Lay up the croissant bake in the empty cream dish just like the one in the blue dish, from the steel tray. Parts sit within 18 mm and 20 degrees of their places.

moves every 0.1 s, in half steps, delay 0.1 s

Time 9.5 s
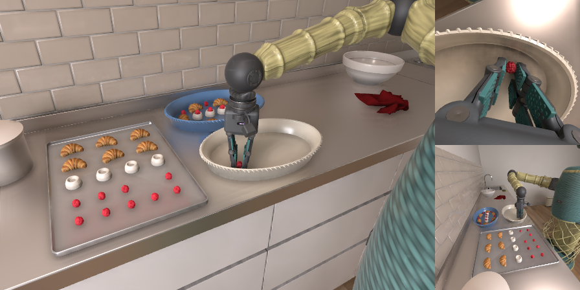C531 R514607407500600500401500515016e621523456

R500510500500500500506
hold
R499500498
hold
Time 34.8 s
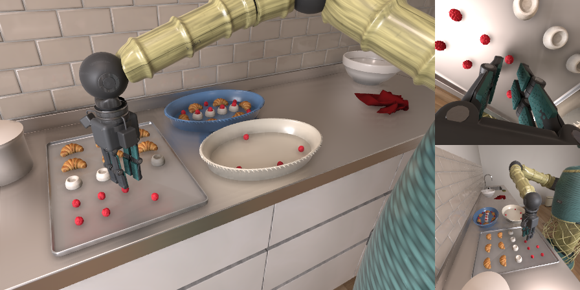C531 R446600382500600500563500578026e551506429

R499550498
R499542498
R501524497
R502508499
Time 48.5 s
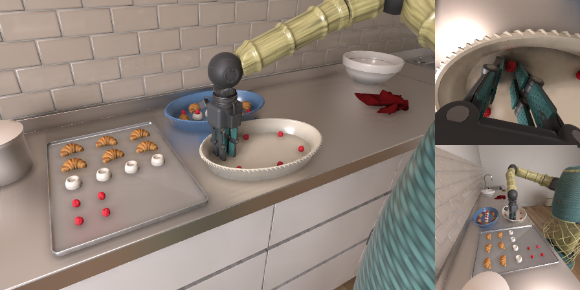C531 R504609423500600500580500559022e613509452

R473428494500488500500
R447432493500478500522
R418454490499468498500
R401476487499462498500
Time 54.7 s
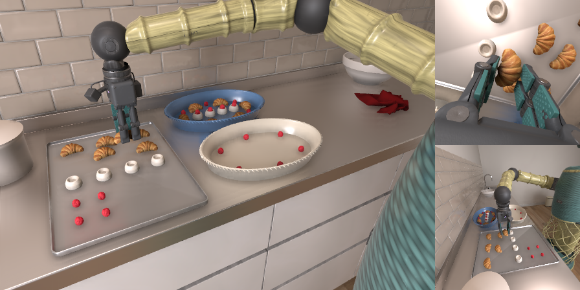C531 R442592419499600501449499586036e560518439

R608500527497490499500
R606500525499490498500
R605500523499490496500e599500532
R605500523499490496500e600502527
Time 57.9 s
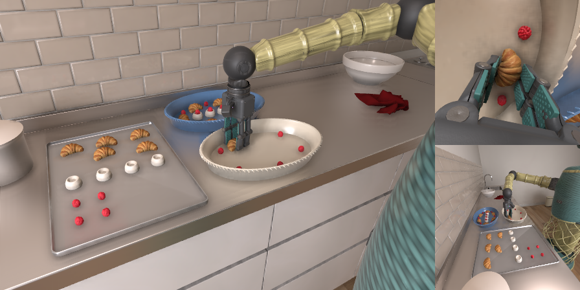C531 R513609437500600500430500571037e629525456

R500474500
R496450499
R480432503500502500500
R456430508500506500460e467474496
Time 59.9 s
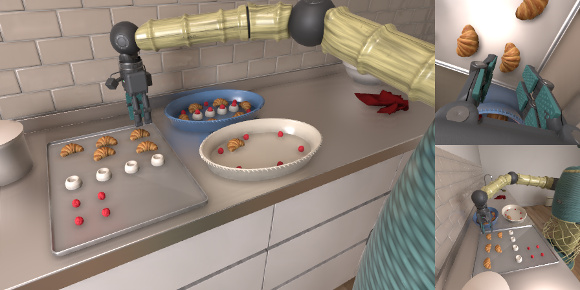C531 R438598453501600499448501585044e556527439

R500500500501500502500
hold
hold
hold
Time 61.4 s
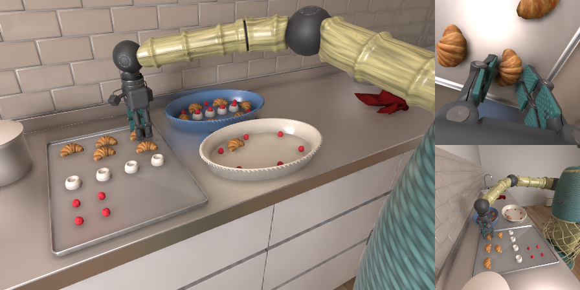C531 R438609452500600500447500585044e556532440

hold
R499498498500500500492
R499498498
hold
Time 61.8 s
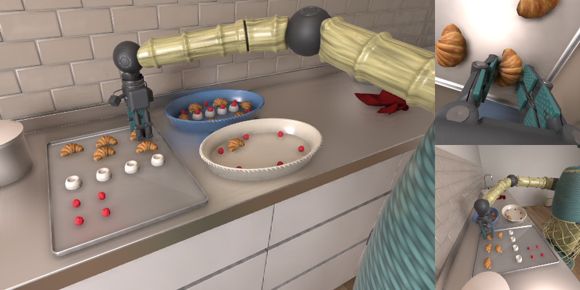C531 R438610452500600500447500585037e556533440

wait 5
R500498500
hold
hold
R500496500
R500492500
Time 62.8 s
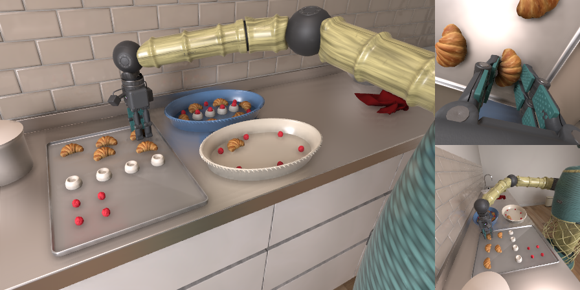C531 R438609452500600500447500585036e556532440

R500472500
R506450498500504500500
R528432497500516500500e532466512
R555432494500530500500
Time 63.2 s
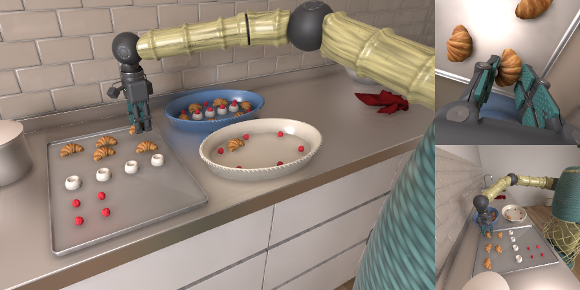C531 R439602452500600500449500586036e557529440

R580450492500536500500
R596470491500538500500
R602486489500540500500
R604492488500540500500
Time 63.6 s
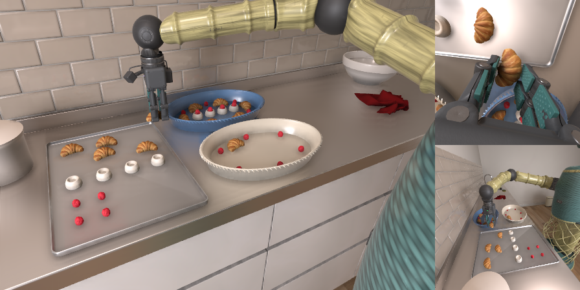C531 R457593451500600501473499596036e573521446

R606498487497540499500
R604500488497538499500
R604500488499538498500
R604500488499538498500
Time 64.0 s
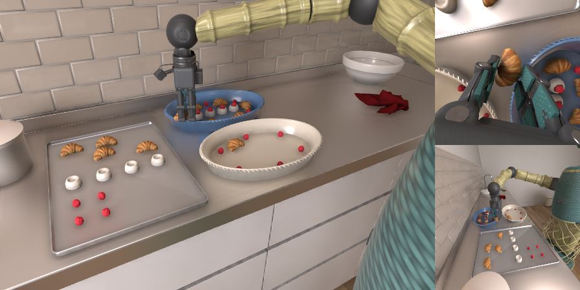C531 R479592449499600501502499600036e595515451

R604500488499538498500
R604500488497540499500
R604500490497540499500e602498501
R604502488499538498500
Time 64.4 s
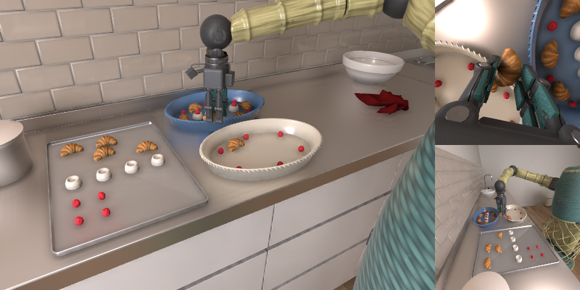C531 R501592447500600500530500595036e616512453

R604502488499538498500
R604500488499540498500
R604500488500540500500
R604500488500538500500
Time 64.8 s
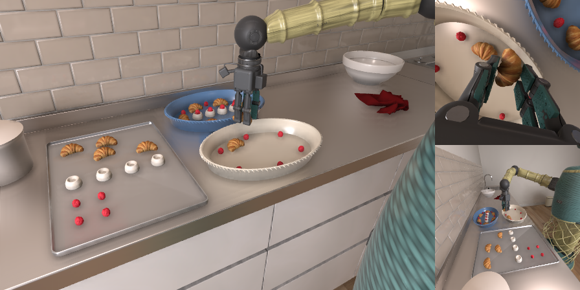C531 R523592445500600500556500583036e638511452

R604502488499538498500e603518480
R604504488499538498500
R600510489499538498500
R594512489499536498500
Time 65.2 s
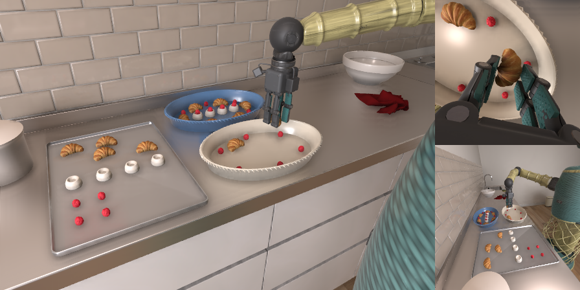C531 R545593443499600500577500564036e661514447

R573518490499530498500
R546522493499522498500
R522516497
hold
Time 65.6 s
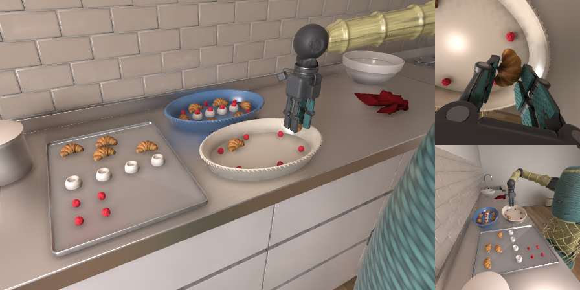C531 R559597441500600500588500547036e677520442

hold
hold
R498526501
R500550500
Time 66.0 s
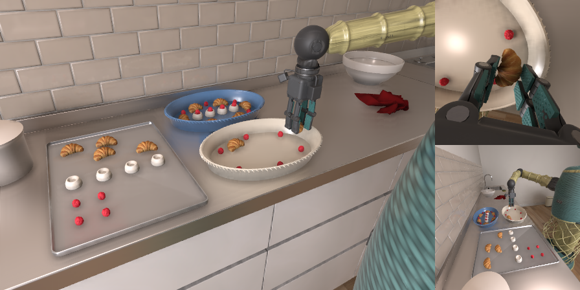C531 R559597441500600500588500547036e678520442

R500556500
R500546500
R499528498
R499510498500502500504
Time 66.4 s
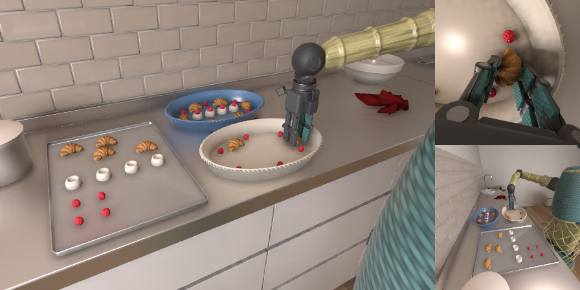C531 R559608442500600500588500547036e676523444

hold
R499496498
R499476498e508502497
R496450499500498500500
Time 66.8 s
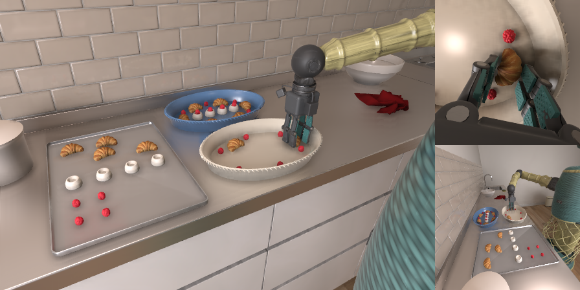C531 R559608441500600500588500547040e676523444

R478432497500490500500
R454430496500480500460
R422448495500472500500
R403472495500466500500
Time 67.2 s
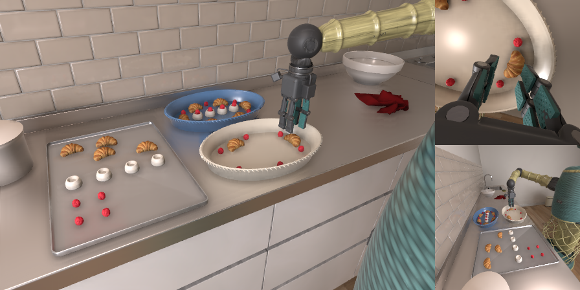C531 R553595441500600500583500555032e673518444

R394490494500462500500
R392496492500462500500e389482527
R390498493500462500500e388492525
R390500493500462500500
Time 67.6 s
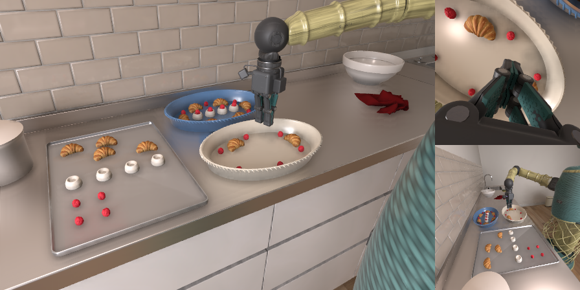C531 R530592439501600500565500576000e650511450

R392500492501462502500
R394500492501464502500
R392500492501464502500
R392500494501462502526
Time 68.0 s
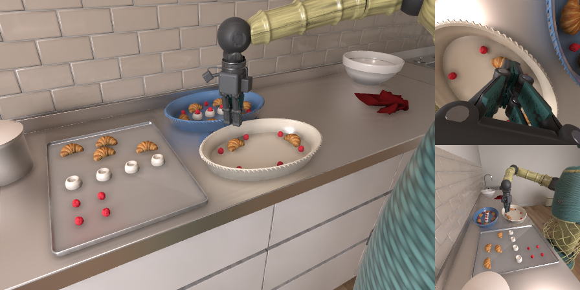C531 R507592437501600500542500591000e626510452

R392502494500462500500
R392500494500462500500e399518496
R392500492501462502500
R392502494501464502500
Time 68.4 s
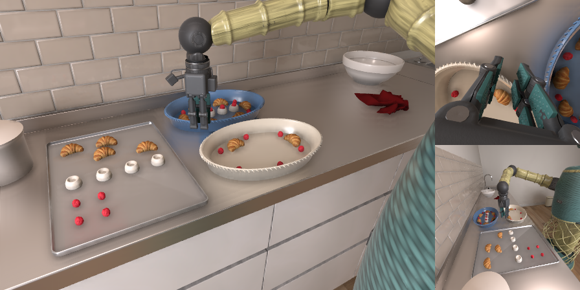C531 R484592436501600500514500599026e603511452

R392504494501464502500
R394508494501462502518
R397514495501462502500
R408522495501466502500
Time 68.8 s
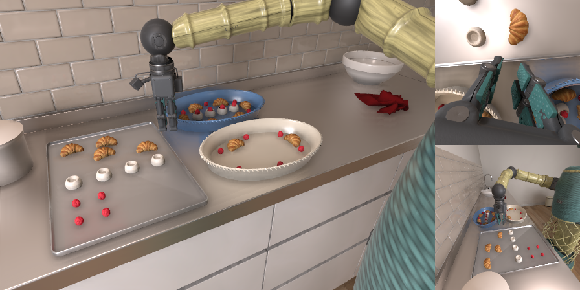C531 R461593434501600500486500599032e581515447

R434528497501474502500
R461530498501482502500
R485520501
R496508501
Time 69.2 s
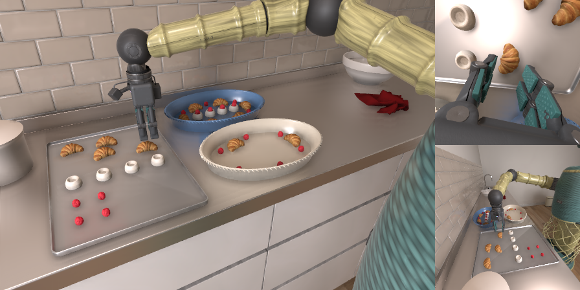C531 R448599433501600500469501595044e567521443

hold
R500498500500498500500
hold
hold
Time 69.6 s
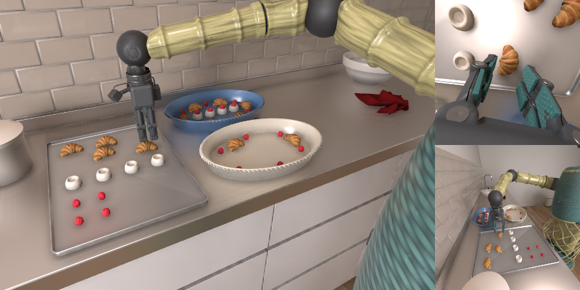C531 R448599433500600500468500595044e566522443

R500522500
R500542500502496499500
R500550500
R502542499
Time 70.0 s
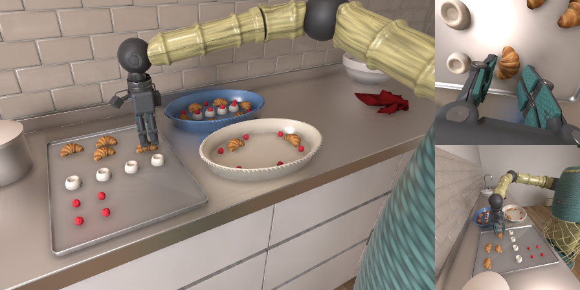C531 R448605433500600500467500594044e566524443

R501526497
hold
R500500500
R500500500500500500492
hold
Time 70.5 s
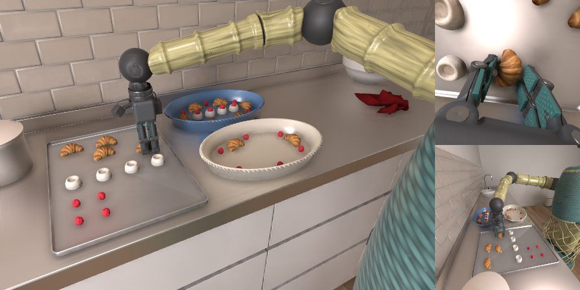C531 R448610433501600500467500594044e565527444

hold
hold
hold
hold
hold
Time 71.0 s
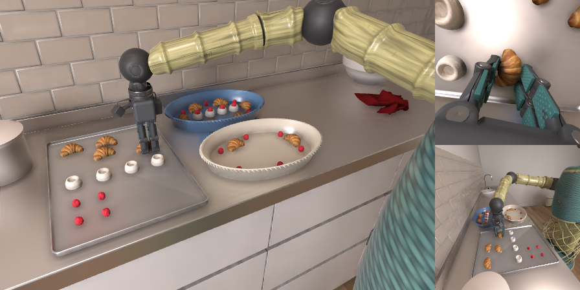C531 R448610433501600500467500594036e565527444

R500498500
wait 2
R500498500
R500496500
R500492500
R499472498
R504452499
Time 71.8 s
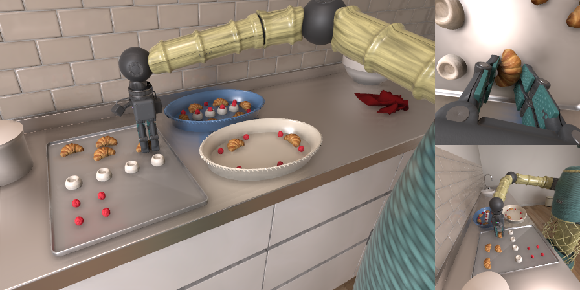C531 R448609433501600500467500594036e565526444

R528434503500502500500
R556434509500504500500
R581448515500504500500e585472526
R598468515498504501500
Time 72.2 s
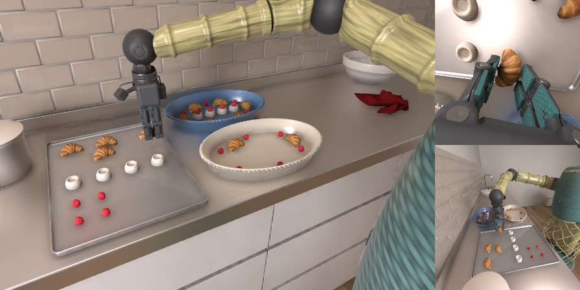C531 R454597434500600501468499595036e572519445

R605484517498504501500
R608494518499504498500
R610498518499504498500
R607500517499504498500
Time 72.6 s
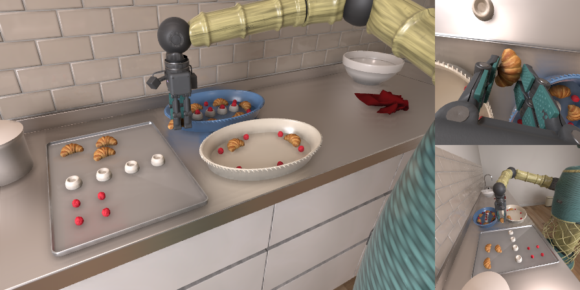C531 R475592438500600501471499596036e594516451

R609502516499504498500
R607500517499504498500
R607500517499504498500e608510506
R608502518499506498500
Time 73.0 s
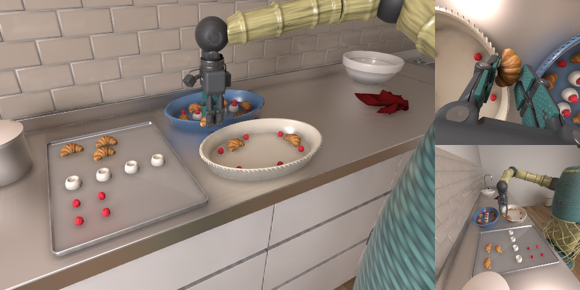C531 R498592442500600501474499596036e616514454

R608504518
R607504517497504499500
R602508514499504498500
R596514514499504498500
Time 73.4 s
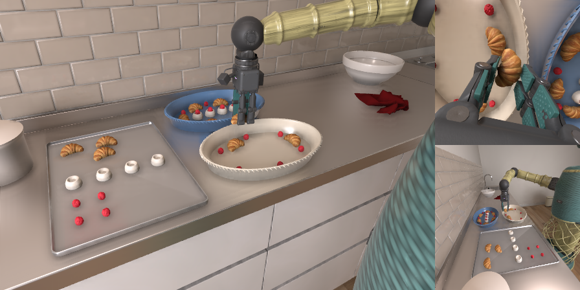C531 R521593446499600500477500597036e640517453

R569518510
R544520506499502498500e544522493
R520514502
R504506501
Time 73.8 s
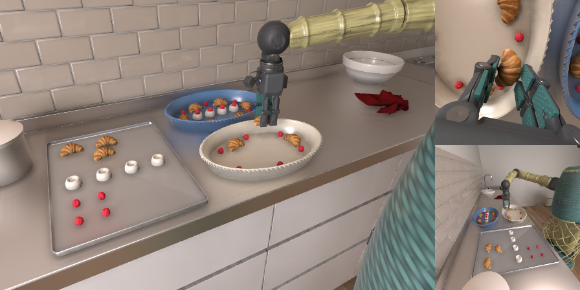C531 R537596449500600500479500598036e656521451

hold
hold
hold
hold
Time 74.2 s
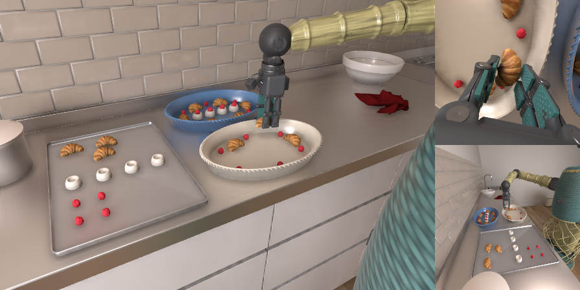C531 R537597449500600500479500598036e656522451

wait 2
R497524499
R497550499
R500558500
R500546500
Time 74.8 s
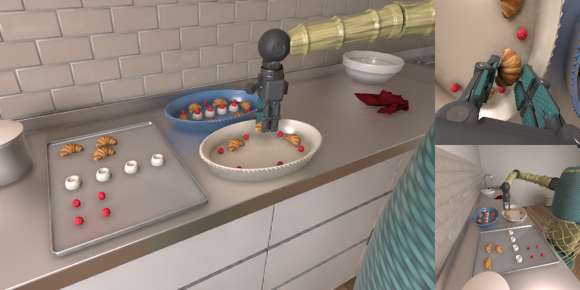C531 R537602449501600500479500598036e655523452

R499526498
R499510498501500502504
hold
R500496500
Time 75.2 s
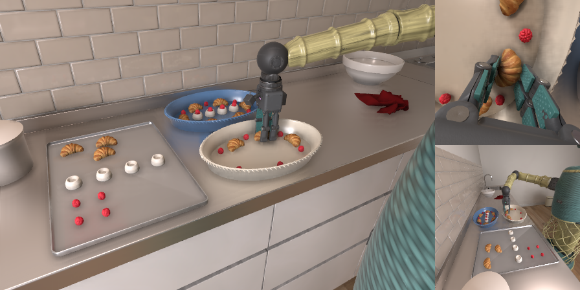C531 R537609449500600500479500598036e655525452

R499476498
R495452497
R478432497
R457428498499500498460e465470503
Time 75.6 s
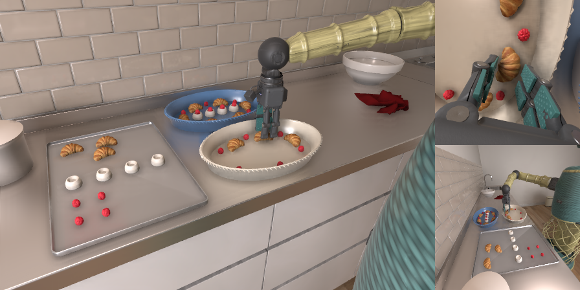C531 R537604449500600500479500598040e655523452

R427448497499498498500e432474510
R405472494e403478514
R394488492e393484513
R391494490500498500500
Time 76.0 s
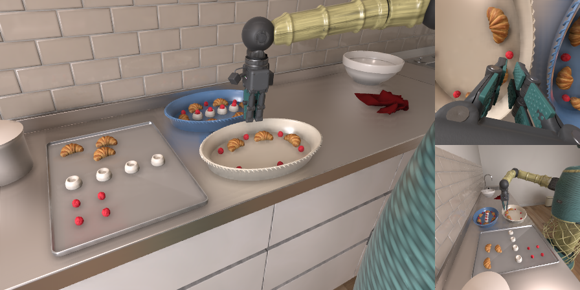C531 R523593448500600500478500598001e642518453

R394498492
R392500492503498501500
R392500494503498501500
R394500492501498502500
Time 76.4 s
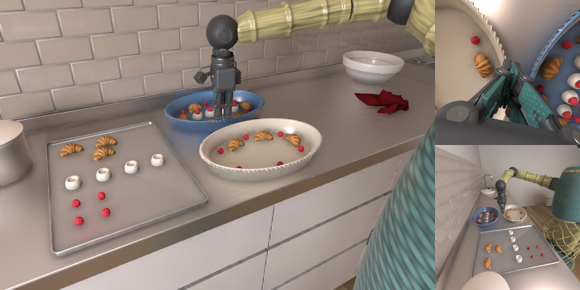C531 R500592446501600500477500597000e618515454

R394502492501498502500
R394500494501498502500e401512487
R392500494501498502500
R394502494501498502526
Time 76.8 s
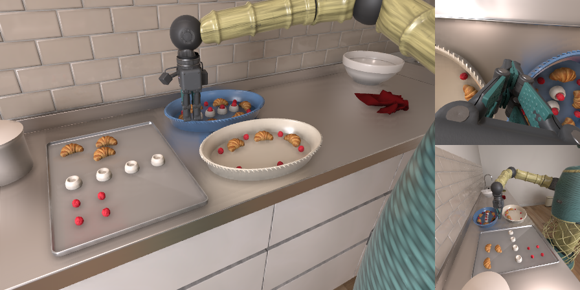C531 R477592444501600500476501597000e595516452

R394500494503498501500
R394500494503498501500
R392500494
R392502494501498502500
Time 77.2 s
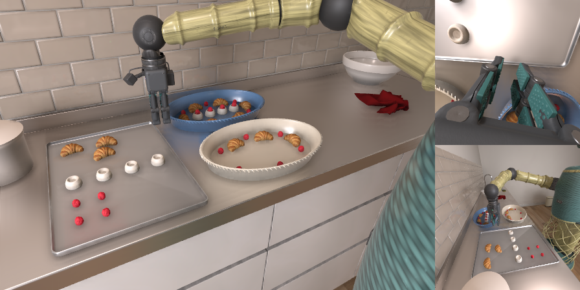C531 R454592443501600500474500597026e573518445

R392504494
R394508494503498501518
R399514494503498501500
R410522495
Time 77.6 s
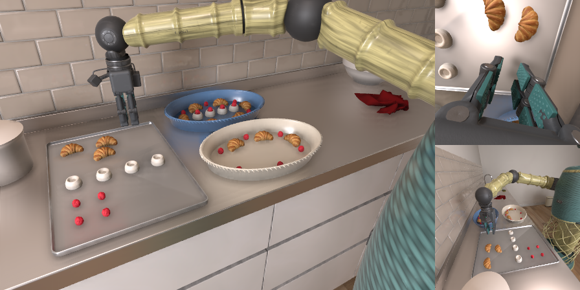C531 R431593441501600499473501596029e550523434

R435528497501498502500
R461530498
R484520503
hold
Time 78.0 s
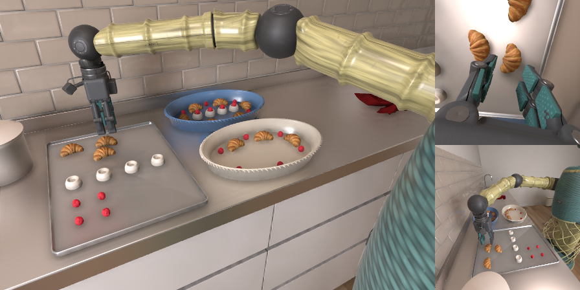C531 R416598440501600499472501596044e535531424

R501500502503500501500
hold
R502502499
R500522500
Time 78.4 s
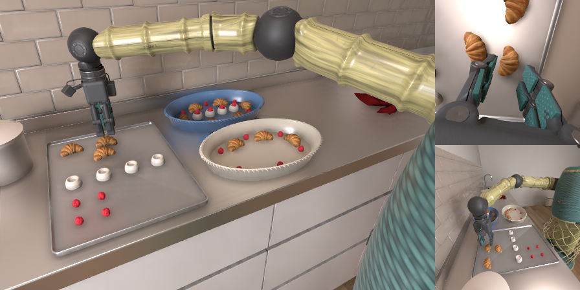C531 R416599440500600500472500596044e534531424

R501542502
R501550502
R501540502
R500522500
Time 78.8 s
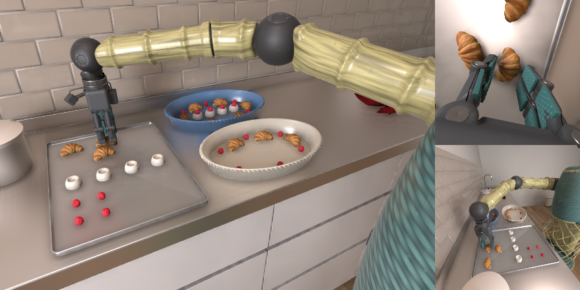C531 R416607440500600500472500596044e534535424

R499508498
R499502498
R500500500500500500492
hold
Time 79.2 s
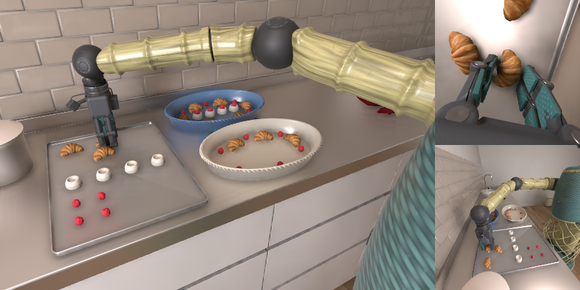C531 R416610440500600500472500596044e534537424

hold
hold
hold
hold
hold
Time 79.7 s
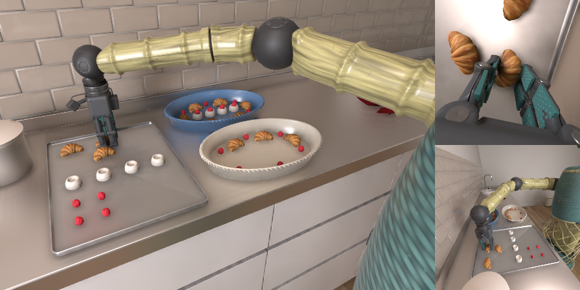C531 R416610440500600500472500596036e534537424

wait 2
R500498500
hold
R499496498
R499492498
R502472499
R504452499500504500500
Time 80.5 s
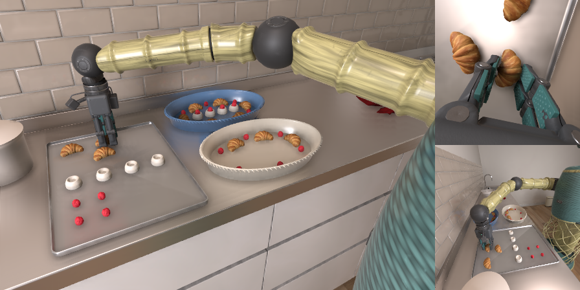C531 R416608440500600500472500596036e534536424

R516442497500516500500
R530444494500530500500
R549454494500536500500
R561466492500538500500
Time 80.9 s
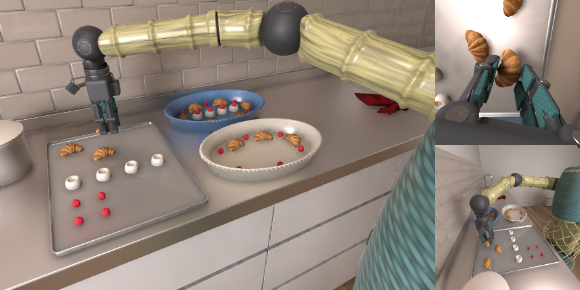C531 R420597439500600501487499599036e538529426

R566480488500538500500
R568486488500538500500
R568492488499538498500
R570496489497540499500
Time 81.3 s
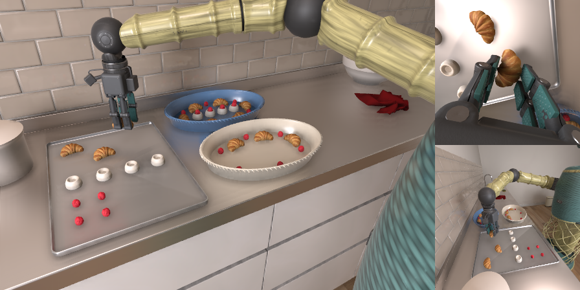C531 R434592437500600501515499599036e552520435

R570500489498538501500
R570500489500538500500
R570498487499538498500
R570498487499538498500
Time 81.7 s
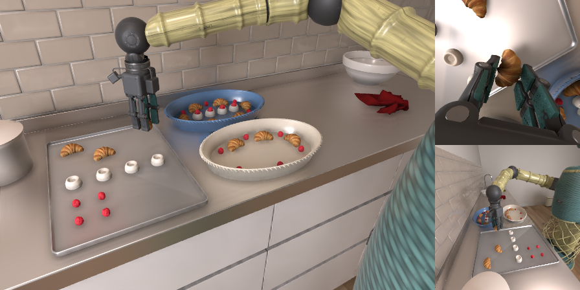C531 R449592435500600501542500591036e566514441

R570500489499538498500
R568500490500538500500
R568500490500538500500
R570500487497538499500
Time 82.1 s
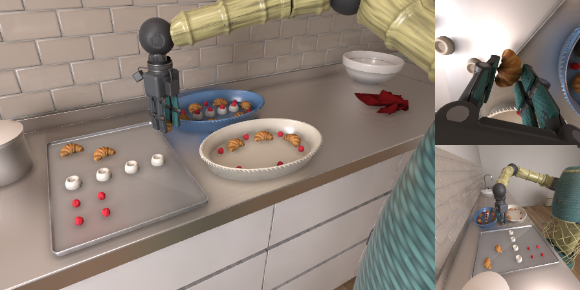C531 R464592433500600501566499575036e579509445

R568498488497538499500
R570500487499538498500
R570500487500538500500e562486509
R568500488500536500500
